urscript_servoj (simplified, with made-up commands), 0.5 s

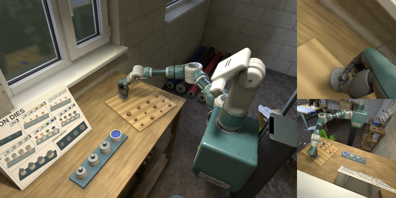R joints 78 55 -90 71 -113 46 -147, 683 -362 37, 0 0 -100, 99 -12 0, 7, tips 15 30 124, 16 62 126, 6 43 74, -10 40 66, -21 39 60. Torso joints 644. Base. Camera 118 525 889, 30 -70 -65, -90 -44 6
servoj([1.3633, 0.9520, -1.5716, 1.2353, -1.9750, 0.7982, -2.5642])
rq_move(235)
set_thumb([0.015, 0.030, 0.124])
set_index([0.016, 0.062, 0.126])
set_middle([0.006, 0.043, 0.074])
set_ring([-0.010, 0.040, 0.066])
set_little([-0.021, 0.039, 0.060])
set_torso([0.644])
set_base([0.000, 0.000, 0.0000])

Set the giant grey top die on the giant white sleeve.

rq_move(255)
set_thumb([0.016, 0.043, 0.120])
set_index([0.018, 0.047, 0.121])
set_middle([0.006, 0.043, 0.071])
set_ring([-0.010, 0.040, 0.063])
set_little([-0.021, 0.039, 0.057])
set_base([0.000, 0.000, -0.0001])
